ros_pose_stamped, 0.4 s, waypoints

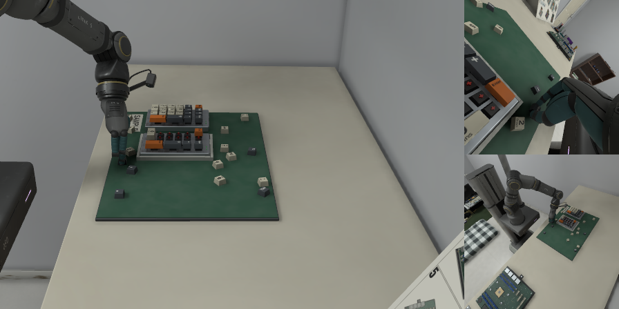R 364 140 22, 1 0 -100, 8 -100 0, 6, tips 13 26 104, 13 51 105, 5 37 62. Base. Camera 520 -911 607, 5 87 -48, 100 -4 3
pose: {position: {x: 0.3642, y: 0.1400, z: 0.0224}, orientation: {x: -0.999, y: -0.039, z: -0.003, w: 0.001}}
gripper: {position: 0.0056}
thumb: {thumb_x: 0.0128, thumb_y: 0.0259, thumb_z: 0.1043}
index: {index_x: 0.0129, index_y: 0.0513, index_z: 0.1054}
middle: {middle_x: 0.0051, middle_y: 0.0370, middle_z: 0.0620}
base: {forward: 0.0000, left: 0.0000, turn_left: 0.000}

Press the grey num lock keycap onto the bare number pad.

pose: {position: {x: 0.3714, y: 0.1447, z: 0.0616}, orientation: {x: -0.993, y: -0.116, z: -0.002, w: 0.001}}
gripper: {position: 0.0000}
thumb: {thumb_x: 0.0138, thumb_y: 0.0365, thumb_z: 0.1015}
index: {index_x: 0.0151, index_y: 0.0405, index_z: 0.1019}
middle: {middle_x: 0.0051, middle_y: 0.0371, middle_z: 0.0571}
base: {forward: 0.0000, left: -0.0002, turn_left: 0.000}
